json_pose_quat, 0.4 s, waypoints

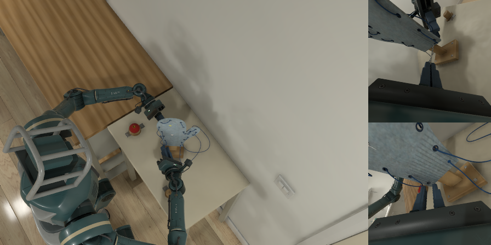R 469 38 87, 19 94 -30, 62 -35 -70, 15. L 522 134 87, 19 -94 -29, -36 21 -91, 1. Base. Camera 205 -553 1754, 22 36 -91, 89 -45 3
{"right": {"position": [0.469, 0.038, 0.087], "rotation": [0.528, -0.776, -0.218, -0.268], "gripper": 0.015}, "left": {"position": [0.522, 0.134, 0.087], "rotation": [0.033, 0.206, -0.777, 0.594], "gripper": 0.001}, "base": [0.000, 0.000, 0.000]}

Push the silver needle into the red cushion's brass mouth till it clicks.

{"right": {"position": [0.469, 0.037, 0.087]}, "left": {"position": [0.519, 0.130, 0.087], "gripper": 0.000}}
